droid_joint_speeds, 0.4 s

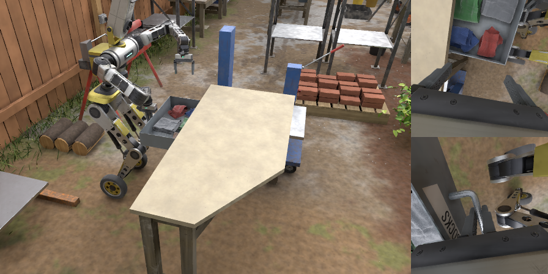R joints 71 22 -119 123 -130 73 23, 242 -63 666, 6 -1 -100, -100 1 -6, 12. L joints 111 63 -107 119 103 -75 -37, 393 214 912, 7 -21 -98, -100 0 -7, 110. Torso joints 325. Base. Camera 1097 -1768 1803, -22 80 -56, 96 27 1

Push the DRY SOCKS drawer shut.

[0.08, 0.02, 0.01, -0.16, -0.14, -0.04, -0.09, 1.00, 0.00, 0.00, 0.00, 0.00, 0.00, 0.00, 0.00, 0.00, 0.000, 0.000, 0.000, 0.000]
